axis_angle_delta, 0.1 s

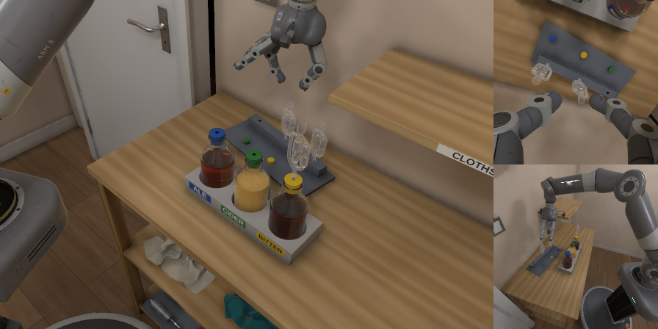R 585 -420 289, 7 1 -100, 18 98 3, 34, tips 0 -30 176, 30 125 157, 0 27 178, -30 124 157. Base. Camera -238 -528 754, 72 18 -67, 27 -96 3

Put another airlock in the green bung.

position: 4.4 0.3 -2.9; rotation: -0.18 -0.83 -0.54 1.9; gripper: 3.4; thumb: 0.0 0.0 0.1; index: 0.0 0.0 0.0; ring: 0.0 0.0 0.0
base: 0.0 0.0 0.0
